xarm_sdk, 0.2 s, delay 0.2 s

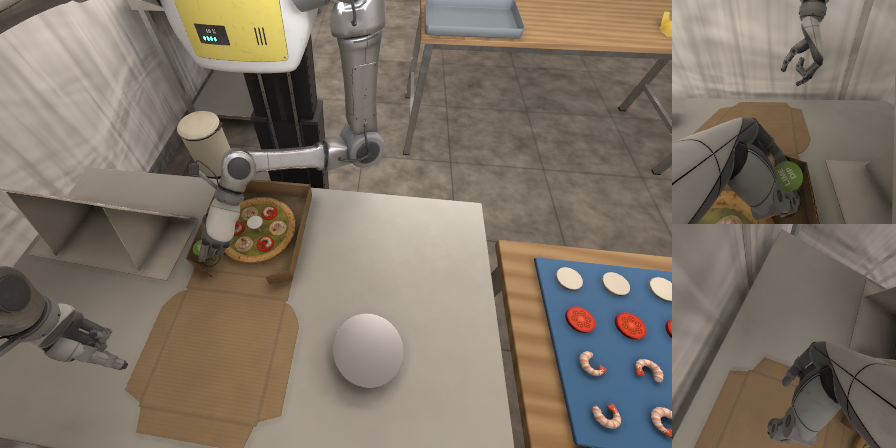R 738 -117 1000, 16 62 -77, -21 -74 -64, 31, tips 13 18 134, 17 84 136, 6 47 80, -10 44 71. L 453 -89 914, 16 -55 -82, -96 -27 -1, 25, tips 14 -20 134, 16 -76 136, 7 -47 74, -11 -44 67. Base. Camera 787 313 1603, -54 -10 -84, -14 99 -3
right.set_servo_cartesian([738.2, -117.2, 1000.4, -140.1, 0.4, -15.2])
right.set_gripper_position(256)
right.move_thumb(13.2, 17.7, 134.1)
right.move_index(16.5, 83.6, 135.6)
right.move_middle(6.3, 46.8, 80.3)
right.move_ring(-10.5, 43.5, 71.5)
left.set_servo_cartesian([453.4, -89.2, 914.4, -179.6, -34.9, -74.5])
left.set_gripper_position(203)
left.move_thumb(13.6, -20.4, 134.1)
left.move_index(16.2, -75.8, 135.6)
left.move_middle(6.8, -47.0, 74.5)
left.move_ring(-10.8, -44.3, 66.7)
base.move(0.0, 0.0, 0.0)

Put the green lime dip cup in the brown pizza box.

right.set_servo_cartesian([738.3, -116.5, 1000.8, -140.2, 0.4, -15.2])
right.set_gripper_position(251)
right.move_thumb(13.2, 17.1, 134.1)
right.move_index(16.4, 83.6, 134.8)
right.move_middle(6.9, 46.9, 80.3)
right.move_ring(-11.0, 43.5, 71.5)
left.set_servo_cartesian([453.4, -87.9, 878.8, -179.7, -35.1, -74.4])
left.set_gripper_position(81)
left.move_thumb(12.6, -24.5, 134.0)
left.move_index(16.6, -71.0, 134.8)
left.move_middle(6.7, -47.1, 74.4)
left.move_ring(-10.8, -44.4, 66.7)
